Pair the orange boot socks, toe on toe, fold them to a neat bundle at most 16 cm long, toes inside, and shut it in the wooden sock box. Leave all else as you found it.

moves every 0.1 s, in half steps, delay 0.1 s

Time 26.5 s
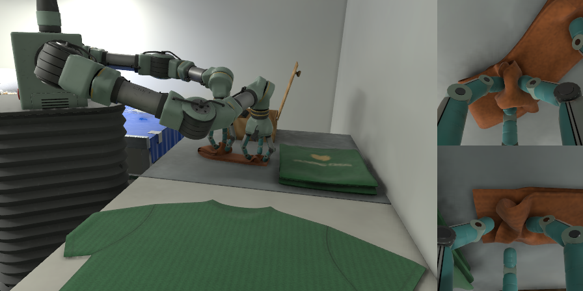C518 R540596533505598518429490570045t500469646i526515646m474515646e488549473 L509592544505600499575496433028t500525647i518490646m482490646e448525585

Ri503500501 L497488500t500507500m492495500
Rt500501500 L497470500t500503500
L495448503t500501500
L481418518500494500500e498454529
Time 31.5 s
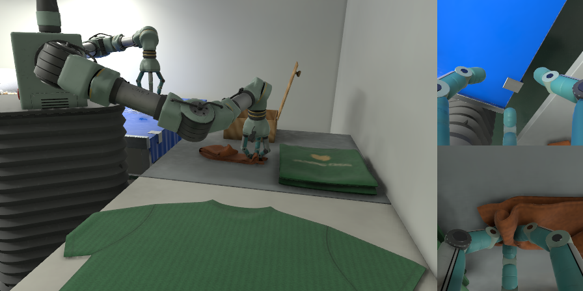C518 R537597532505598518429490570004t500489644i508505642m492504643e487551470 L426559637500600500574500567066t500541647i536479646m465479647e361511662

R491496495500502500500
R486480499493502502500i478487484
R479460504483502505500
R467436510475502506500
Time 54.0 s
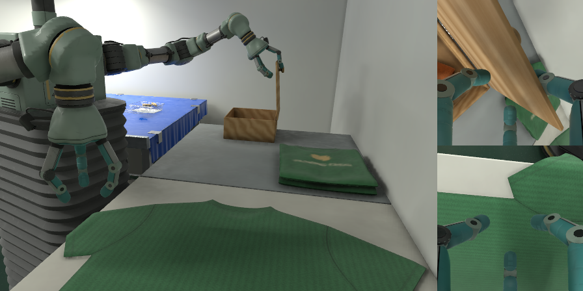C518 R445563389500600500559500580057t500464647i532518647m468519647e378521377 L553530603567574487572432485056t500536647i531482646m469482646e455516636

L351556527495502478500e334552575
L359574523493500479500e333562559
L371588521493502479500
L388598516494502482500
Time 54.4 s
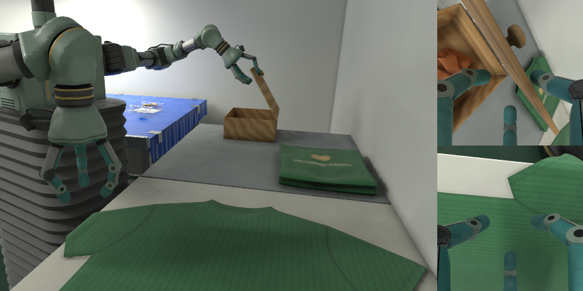C518 R445563390500600500559500580057t500464647i532518647m468519647e378521377 L532540608575565486564424487056t500536647i531482646m469482646e429525647

L405604514495502483500
L423602510496502486500
L438596507497500488500e408564496
L452588506497500488500e426562490
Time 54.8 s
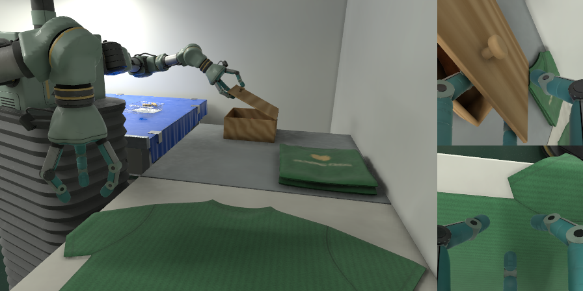C518 R445563390500600500559500580057t500464647i532518647m468519647e378521377 L521553610579559484558419488056t500536647i531482647m469482646e414532649

L461582505497500490500e439560487
L462568506
L462554506498502496500
L462540506
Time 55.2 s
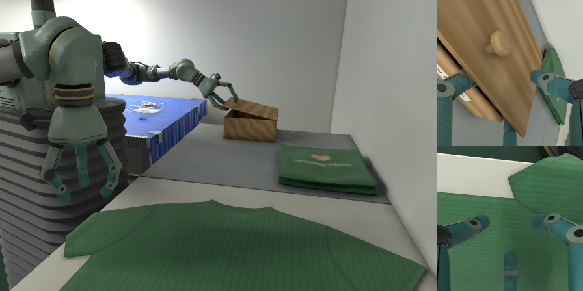C518 R445563389500600500559500580057t500464647i532518647m468519647e378521377 L515566611582555484554416489056t500536647i531482647m469482646e403541647

L465532505
L471528505500500500500
L476526504
L469520506502500504500
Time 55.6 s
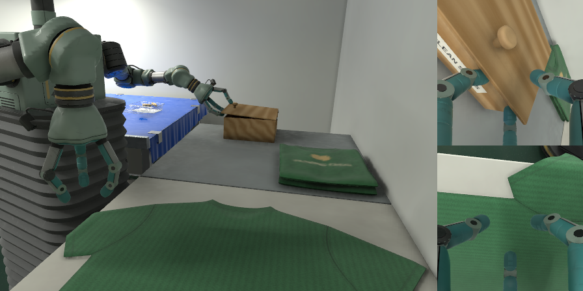C518 R445563389500600500559500580057t500464647i532518647m468519647e378521377 L511571612582554483553416489056t500536647i531482647m469482646e396544646

L460508509503500510500
L447474512506500525500
L443438514508500542500
L453398511512500558500e551340533
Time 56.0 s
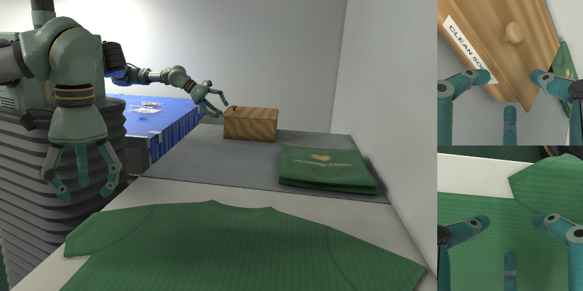C518 R445563390500600500559500580057t500464647i532518647m468519647e378521377 L505572613579560484558420488056t500536647i531482647m469482646e392542646

Re500502500 L466374504513500567500e587330526
L480376497513500564500e601352514
L486396492509500553500
L491432493505502535500
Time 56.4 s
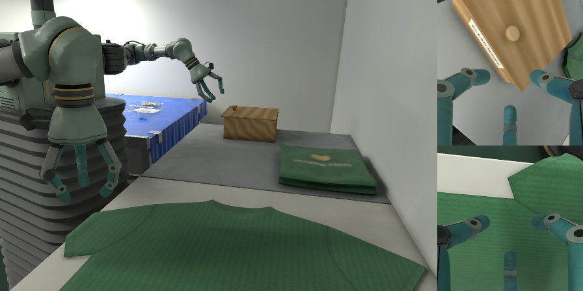C518 R445563389500600500559500580057t500464647i532518647m468519647e378521378 L499556615556582490580443484056t500536647i531482647m469482646e400519650

L494460495
hold
hold
hold
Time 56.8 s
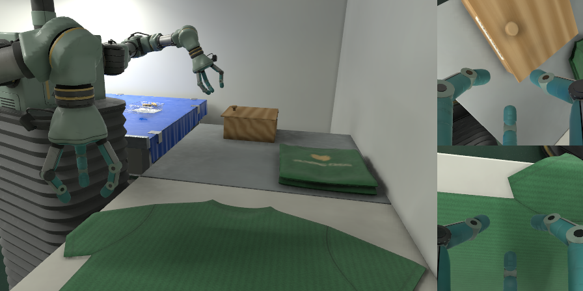C518 R445563390500600500559500580057t500464647i532518647m468519647e378521377 L498550614546588490586453482056t500536647i531482647m469482646e408510650

hold
hold
hold
L497498500
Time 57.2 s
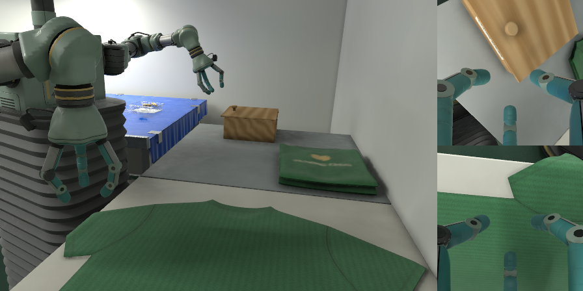C518 R445563389500600500559500580057t500464647i532518647m468519647e378521377 L498550614546588490586453482056t500536647i531482647m469482646e408510650

hold
hold
hold
hold
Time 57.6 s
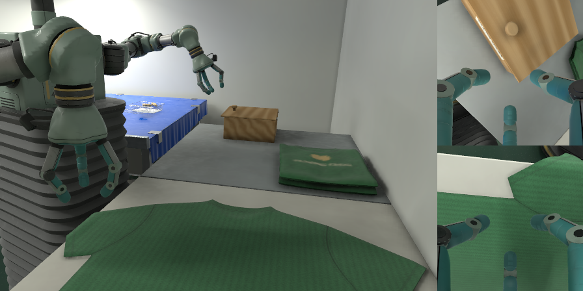C518 R445563389500600500559500580057t500464647i532518647m468519647e378521377 L498550614546588490586453482056t500536647i531482647m469482646e408510650

done
